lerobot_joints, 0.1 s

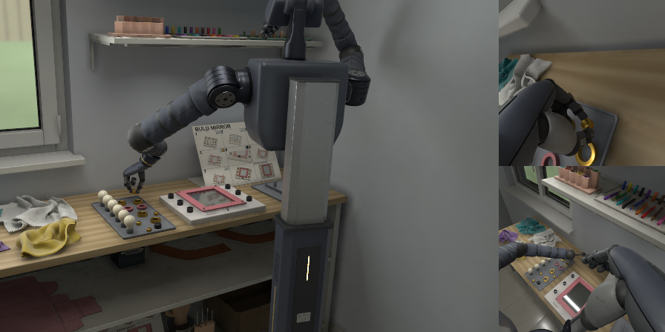R joints 104 28 -33 113 -68 97 -109, 289 -28 1459, -33 38 -87, 76 65 0, 96, tips 15 -12 123, 21 106 124, 4 106 125, -13 107 122, -28 104 102. L joints 35 47 -55 74 20 -73 99, 552 455 810, 0 0 -100, -42 -91 0, 3, tips 16 -34 124, 16 -62 125, 7 -44 70, -10 -40 62, -21 -39 56. Torso joints 799. Base. Camera -1414 618 1503, 91 -30 -28, -30 -95 5
{"right_j1.pos": 103.7, "right_j2.pos": 27.6, "right_j3.pos": -32.9, "right_j4.pos": 112.9, "right_j5.pos": -67.6, "right_j6.pos": 97.3, "right_j7.pos": -109.3, "right_grip.pos": 100, "right_thumb_x.pos": 15.0, "right_thumb_y.pos": -12.1, "right_thumb_z.pos": 123.1, "right_index_x.pos": 21.1, "right_index_y.pos": 105.7, "right_index_z.pos": 124.2, "right_middle_x.pos": 4.0, "right_middle_y.pos": 106.3, "right_middle_z.pos": 125.3, "right_ring_x.pos": -12.5, "right_ring_y.pos": 106.7, "right_ring_z.pos": 121.6, "right_little_x.pos": -28.2, "right_little_y.pos": 104.4, "right_little_z.pos": 102.2, "left_j1.pos": 35.1, "left_j2.pos": 46.9, "left_j3.pos": -55.5, "left_j4.pos": 74.2, "left_j5.pos": 19.8, "left_j6.pos": -73.5, "left_j7.pos": 98.6, "left_grip.pos": 4, "left_thumb_x.pos": 15.5, "left_thumb_y.pos": -34.3, "left_thumb_z.pos": 123.8, "left_index_x.pos": 16.0, "left_index_y.pos": -61.9, "left_index_z.pos": 125.2, "left_middle_x.pos": 6.6, "left_middle_y.pos": -43.7, "left_middle_z.pos": 69.9, "left_ring_x.pos": -9.9, "left_ring_y.pos": -39.8, "left_ring_z.pos": 62.1, "left_little_x.pos": -20.8, "left_little_y.pos": -39.4, "left_little_z.pos": 56.0, "t1.pos": 798.9, "forward.pos": 0.0, "left.pos": 0.0, "turn_left.pos": 0.0}

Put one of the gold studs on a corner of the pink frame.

{"right_j1.pos": 103.7, "right_j2.pos": 27.6, "right_j3.pos": -33.0, "right_j4.pos": 112.8, "right_j5.pos": -67.7, "right_j6.pos": 97.3, "right_j7.pos": -109.4, "right_grip.pos": 100, "right_thumb_x.pos": 14.9, "right_thumb_y.pos": -12.0, "right_thumb_z.pos": 123.1, "right_index_x.pos": 21.1, "right_index_y.pos": 105.6, "right_index_z.pos": 124.3, "right_middle_x.pos": 3.9, "right_middle_y.pos": 106.3, "right_middle_z.pos": 125.3, "right_ring_x.pos": -12.6, "right_ring_y.pos": 106.7, "right_ring_z.pos": 121.6, "right_little_x.pos": -28.2, "right_little_y.pos": 104.3, "right_little_z.pos": 102.2, "left_j1.pos": 33.8, "left_j2.pos": 50.9, "left_j3.pos": -57.2, "left_j4.pos": 85.6, "left_j5.pos": 19.3, "left_j6.pos": -70.2, "left_j7.pos": 91.1, "left_grip.pos": 0, "left_thumb_x.pos": 15.5, "left_thumb_y.pos": -44.3, "left_thumb_z.pos": 120.8, "left_index_x.pos": 17.4, "left_index_y.pos": -50.8, "left_index_z.pos": 122.1, "left_middle_x.pos": 6.6, "left_middle_y.pos": -43.7, "left_middle_z.pos": 66.9, "left_ring_x.pos": -9.9, "left_ring_y.pos": -39.9, "left_ring_z.pos": 59.1, "left_little_x.pos": -20.7, "left_little_y.pos": -39.4, "left_little_z.pos": 54.0, "t1.pos": 798.9, "forward.pos": 0.0, "left.pos": 0.0, "turn_left.pos": 0.0}
